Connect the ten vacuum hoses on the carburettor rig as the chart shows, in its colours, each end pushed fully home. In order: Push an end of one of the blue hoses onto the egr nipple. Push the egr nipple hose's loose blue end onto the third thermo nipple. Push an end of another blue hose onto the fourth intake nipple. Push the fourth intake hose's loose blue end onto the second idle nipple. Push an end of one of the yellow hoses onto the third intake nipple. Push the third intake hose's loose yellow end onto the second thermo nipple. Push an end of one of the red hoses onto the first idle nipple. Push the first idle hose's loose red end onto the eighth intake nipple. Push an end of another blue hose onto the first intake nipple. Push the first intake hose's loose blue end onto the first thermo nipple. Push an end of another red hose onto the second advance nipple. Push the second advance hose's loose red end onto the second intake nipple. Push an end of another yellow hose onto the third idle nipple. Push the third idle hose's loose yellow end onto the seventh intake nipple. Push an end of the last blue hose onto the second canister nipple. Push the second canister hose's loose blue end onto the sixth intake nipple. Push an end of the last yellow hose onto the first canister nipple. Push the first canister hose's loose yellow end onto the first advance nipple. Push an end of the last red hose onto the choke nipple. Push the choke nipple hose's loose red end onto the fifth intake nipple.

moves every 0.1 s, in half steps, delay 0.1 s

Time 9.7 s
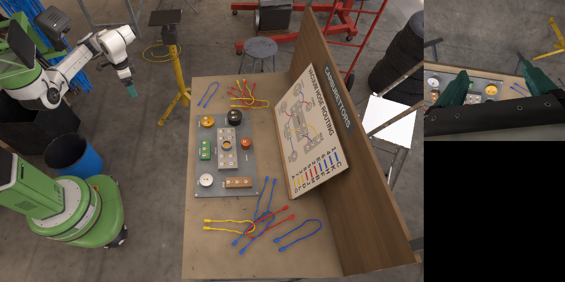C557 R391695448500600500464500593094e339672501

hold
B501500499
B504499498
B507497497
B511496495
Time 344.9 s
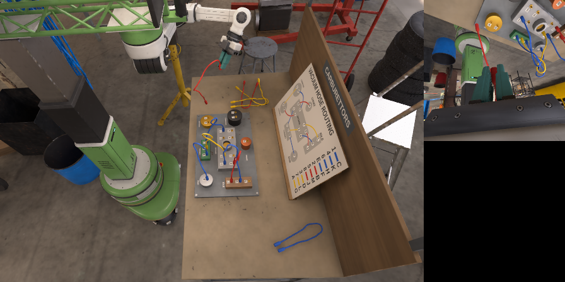C557 R493699480457582462565499424012e439653523

hold
hold
hold
hold
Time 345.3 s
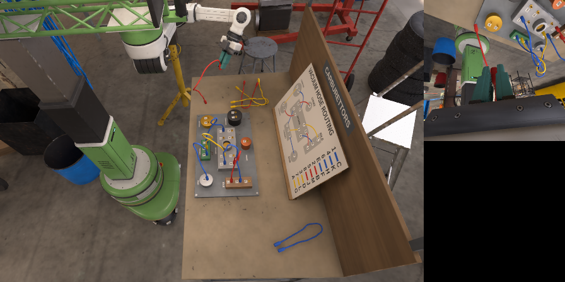C557 R493699480457582462565499424012e439653523

hold
hold
hold
hold
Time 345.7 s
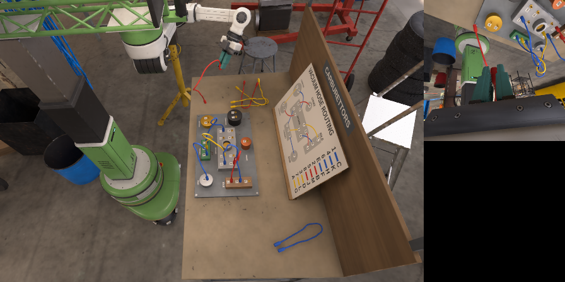C557 R493699480457582462565499424012e439653523

hold
hold
hold
hold
R498508499501512503500
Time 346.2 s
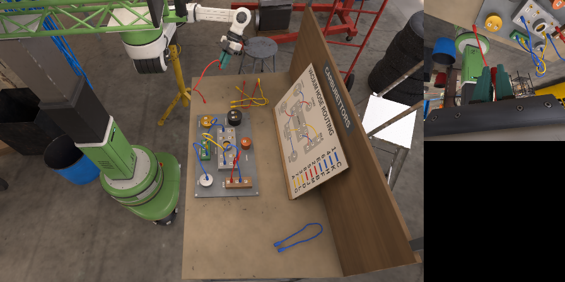C557 R493699480457582462565499424012e439653523

R496518495501524503500
R497522493500528500500
R497522493500528500500
R497524493500532500500e528498496
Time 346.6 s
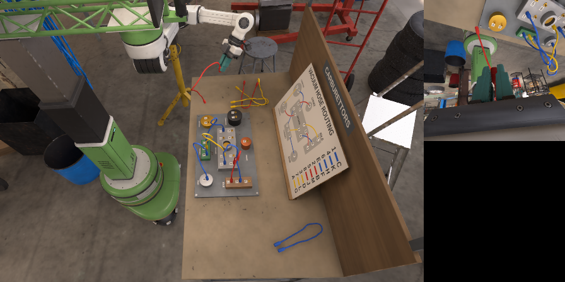C557 R493703479450582471550500413012e444655522

R497526493500536500500
R497526493500538500500
R499528494500538500500
R499530494500536500500
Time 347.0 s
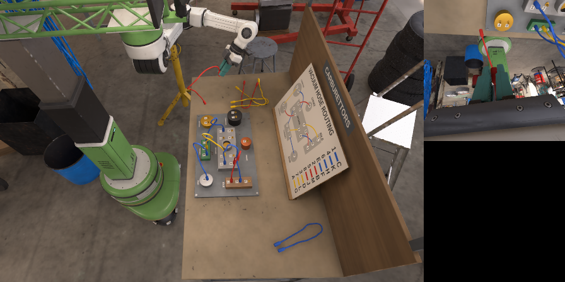C557 R492708478445582484528500404012e449655521

R499528494500536500500
R499528494500538500500
R499530494502536501500e529498492
R500534493501532498500e527500491
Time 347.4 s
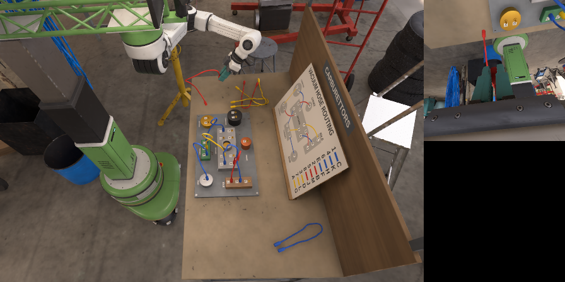C557 R492714477442582499501500400012e455657519

R499540494501530498500e527498491
R499548494500526500500e523500493
R500552496500520500500e524500491
R496556491500514500500e521502492
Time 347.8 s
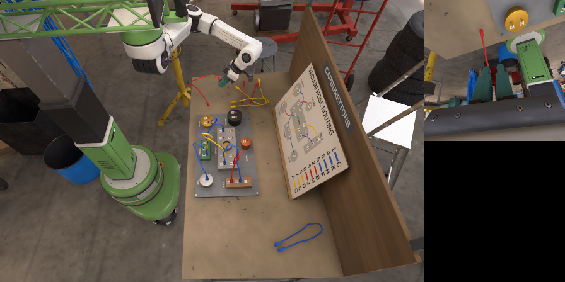C557 R492724475443582512480500402012e461657518

R491558488500510500500e524496491
R486558482e517508492
R480556476e508528491
R474554470e501540491
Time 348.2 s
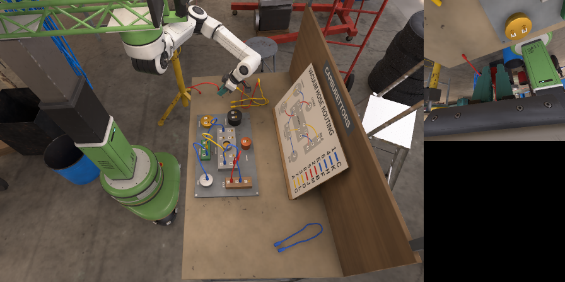C557 R490736472444581515474500403012e465658516

R470548465e501538491
R466542460
R462538455
R464536456
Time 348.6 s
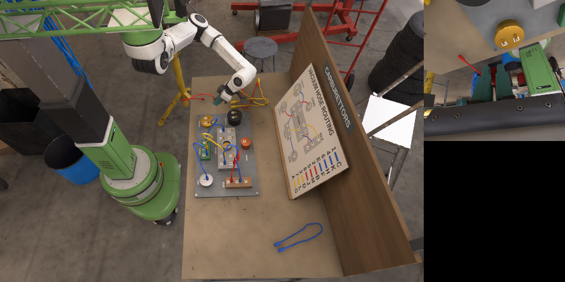C557 R483746465444582515475500403012e466666514

R466536460
R472538466
R476540471
R482538477
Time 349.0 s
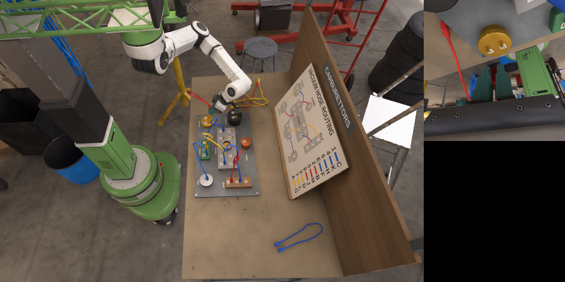C557 R476755457444582515475500403012e466674511

R486532482
R490528489
R494524494
R498518499
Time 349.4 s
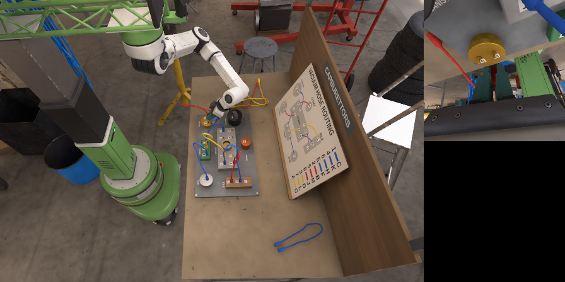C557 R473761453444581515475500403012e466679508

R500512500
R500506500
hold
hold
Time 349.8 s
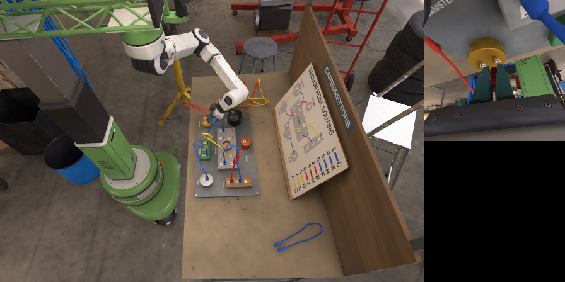C557 R473764453444582515475500403012e466681508

hold
R498506499
R498514499499502502500
R498516499
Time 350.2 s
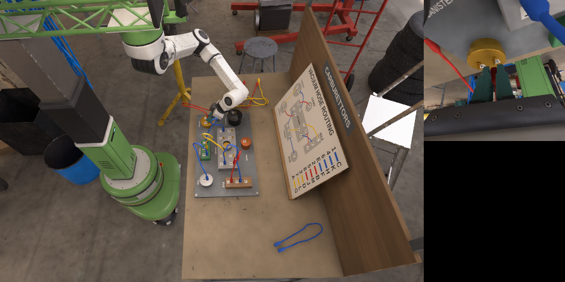C557 R473765453444582515475500403012e466681507

R500514500500500500500
R500512500
R500510500
hold
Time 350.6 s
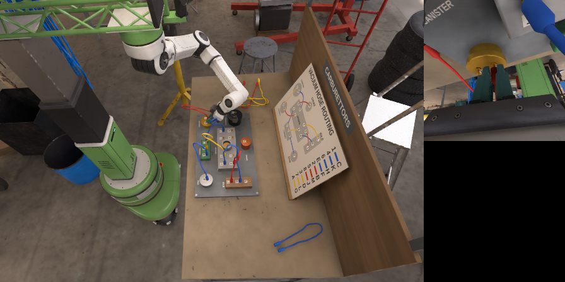C557 R473768453444581515474500403012e466683506

hold
hold
hold
R500506500
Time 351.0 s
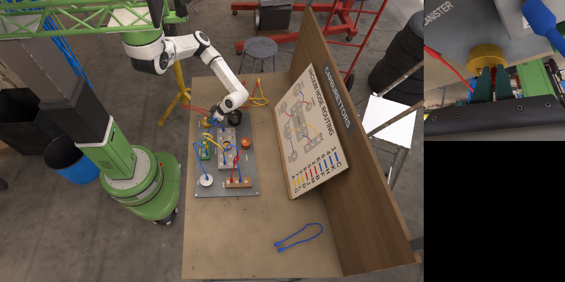C557 R473768453443581515474500403012e467683506

R500510500
R500514500
R500520500
R500524500
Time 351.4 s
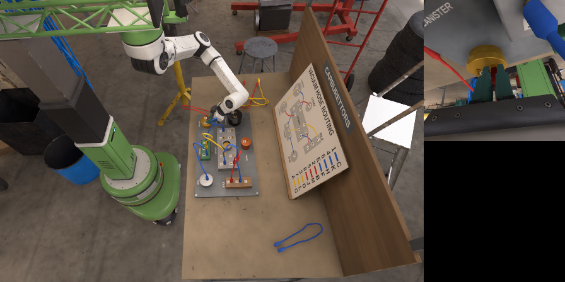C557 R473769453443581515474500403012e467684506

R499524502
hold
hold
R500512500
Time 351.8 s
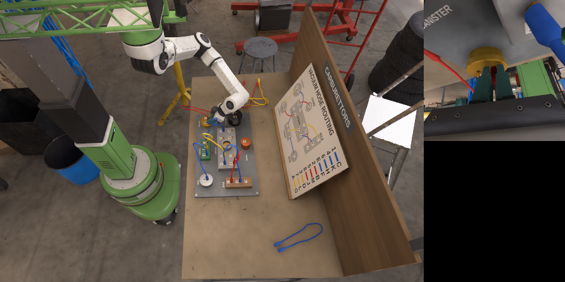C557 R473769453441580516474500403012e468684505

R500502500
R499498502
hold
hold
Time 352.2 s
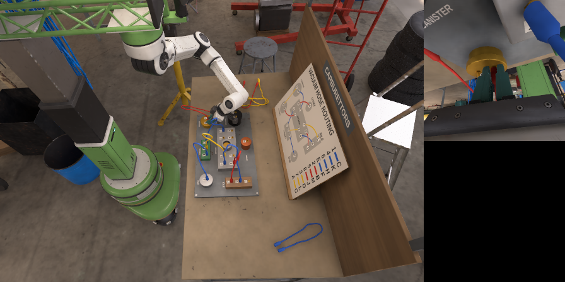C557 R473769453444581515474500403012e467684506

hold
R500498500
R500498500500500500514
hold
hold
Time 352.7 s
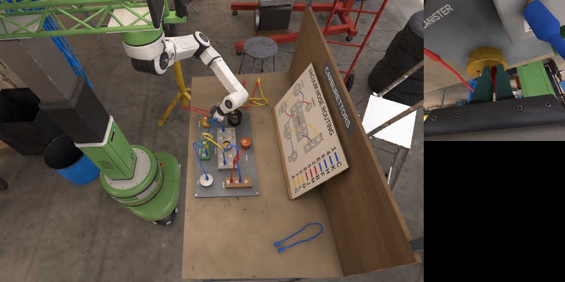C557 R473769453444582515474500403012e466684506

hold
hold
hold
R501496498
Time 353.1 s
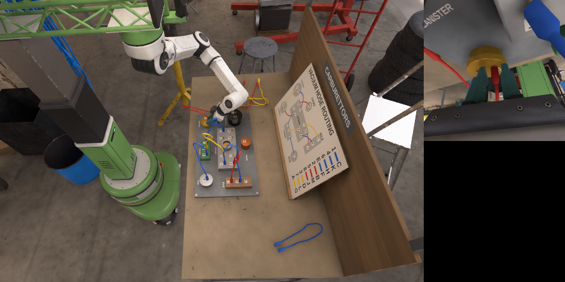C557 R473769453444581515474500403026e466684506

R508480498
R517460496500502500504
R519438500499500497500
R517426503500498493500
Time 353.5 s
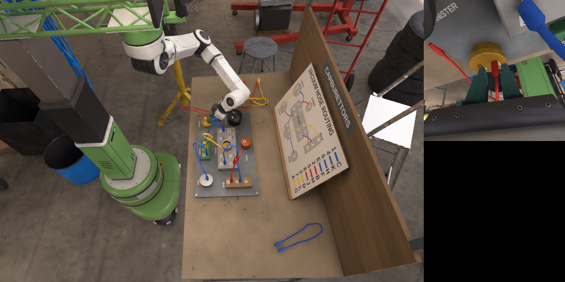C557 R476763453444582515474500404026e467682506

R511430512500498481500
R508442514499496471500
R501454517498494466500
R500464519497494463500
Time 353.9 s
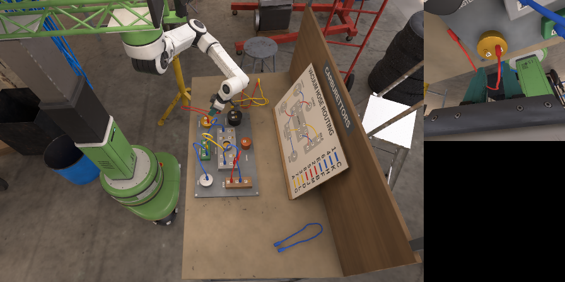C557 R478749455458590513476503403030e463672513

R500470523497494463500
R498476529498494466500
R495482535496494465500
R494488536496494465500
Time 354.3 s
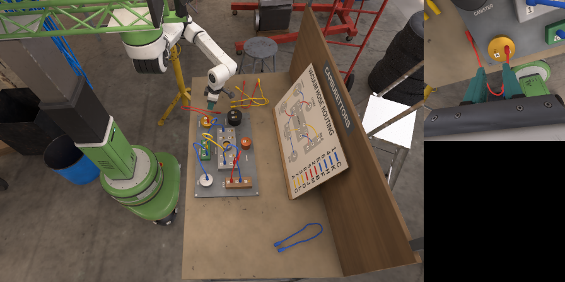C557 R478744460482598510482507402030e447664520

R493496538496494465500
R496502537496494465500
R494510536494494464500
R496516533494494464500
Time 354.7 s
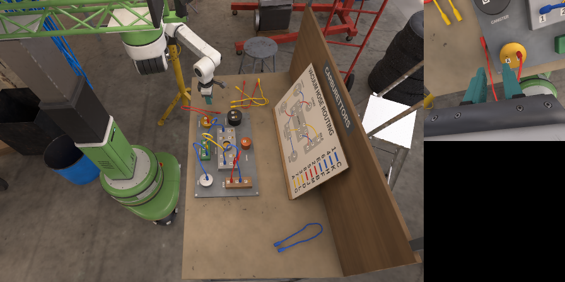C557 R477743468508599506488507401030e423658523

R498524529493494465500
R500528523493494465500
R500532519493494465500e395522456
R502536515493496465500e406530451
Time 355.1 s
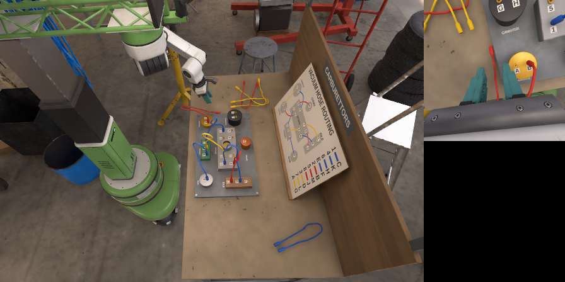C557 R476749474533594503494505400030e398658518

R508546514493496465500
R513554513493496470500
R517554506496498481500
R520548503e507546488
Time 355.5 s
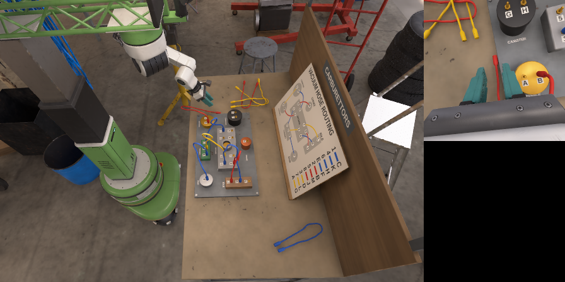C557 R478759477553584500498501400030e382665508

R514530500
hold
hold
hold
R513520499498496499496
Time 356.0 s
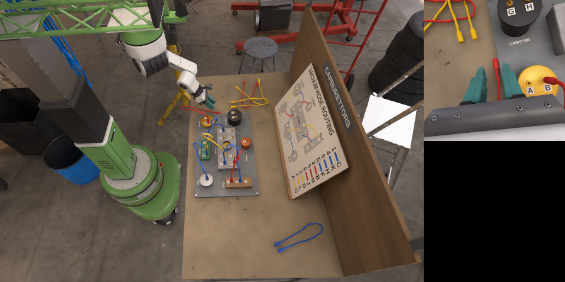C557 R481764477555584499498501400030e384672507

R524540499498496496500
R529548499498496496500
R523544500e514546485
R514538500501498498500e510538485
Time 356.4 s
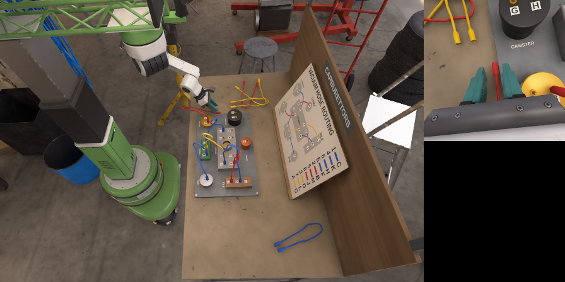C557 R485771477556583499500499400030e387678506

R507530500e508524491
R503516507e504506500
R501504513
R499498521
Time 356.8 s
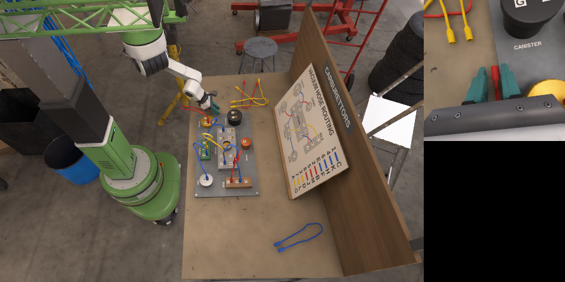C557 R487777477557582500501500400026e388684504

R501500522
R503504518
R502510515
R502512508
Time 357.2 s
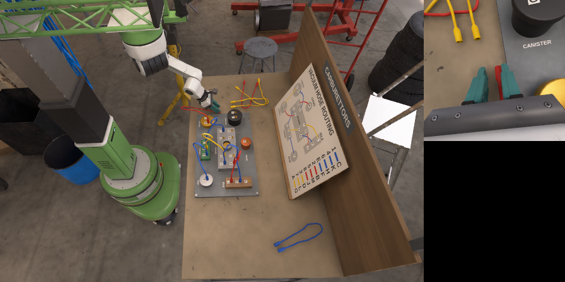C557 R487778482557582500501500400026e390681506

R502512504
R502508501
hold
hold
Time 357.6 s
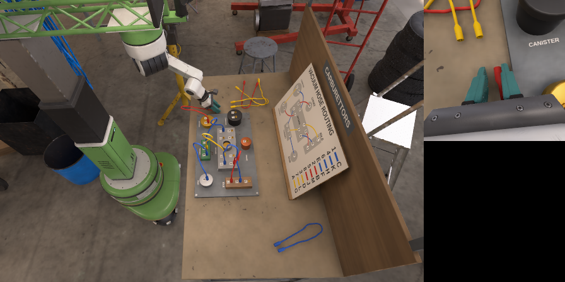C557 R488780483557582500501500400026e392682507

R500500500500500500474
hold
hold
hold
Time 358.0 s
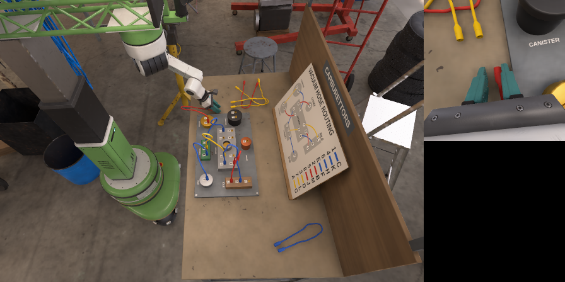C557 R488780483557582500501500400026e392682507

hold
hold
hold
hold
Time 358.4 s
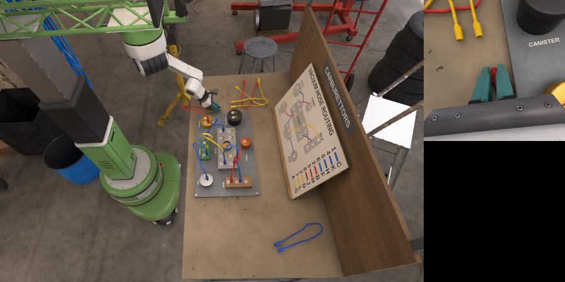C557 R488780483557582500501500400012e392682507

hold
hold
R500474500
R501448498499500502500e492472509
R508432491496498510500
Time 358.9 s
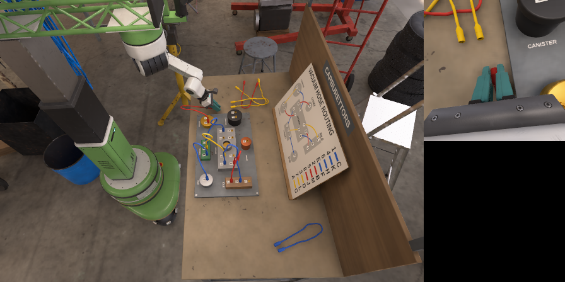C557 R488777483557582500501500400012e392681507

R518430483496498518500
R525438475494496529500e568466542
R526448474493496534500e588474541
R526454469492496535500e600478536
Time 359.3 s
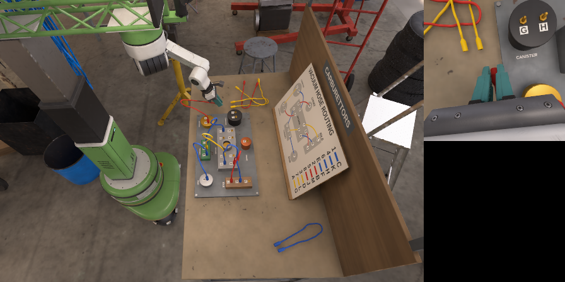C557 R492762478540591498504496400012e403671516

R527458468492494535500
R527462460492494535500
R525466457494494536500
R522472450494494536500
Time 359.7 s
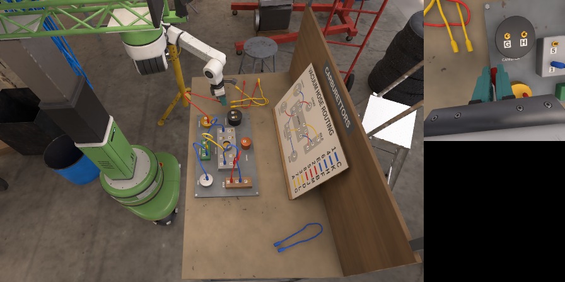C557 R498753470516599494510492401012e426668521

R520480444494494536500
R516488440494494536500
R514492436496494537500
R511494436497494536500
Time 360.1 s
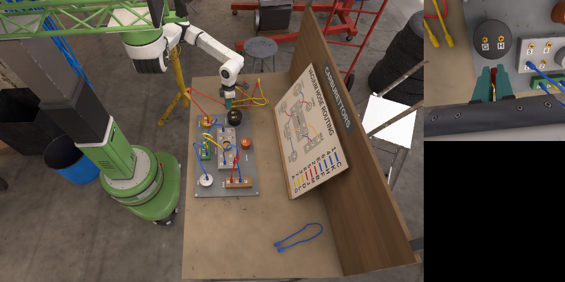C557 R501750460492599491516492402012e444669519

R510496435497494536500
R507498436497494536500
R504500434497496536500
R499500433497496536500
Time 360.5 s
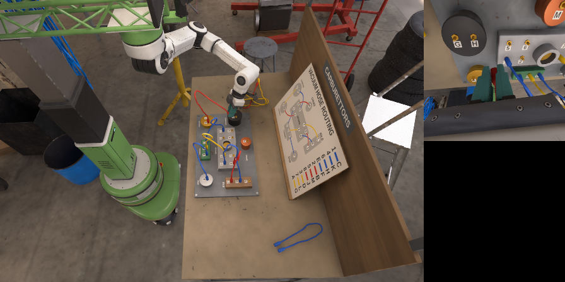C557 R503750446467594488522495402012e464674512

R492502434497494536500
R477510434498494534500
R462520436498496529500
R459534449498498518500
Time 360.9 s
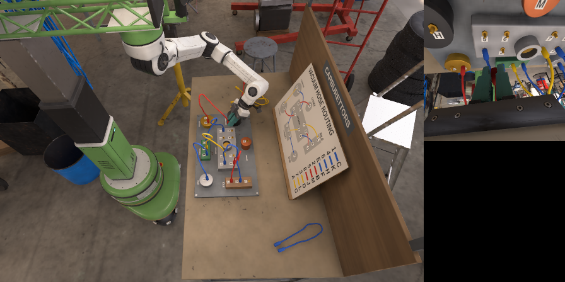C557 R500751432445582484526499403012e477681501

R466544464e502530478
R480548483
R493544493500500500500
R498526499
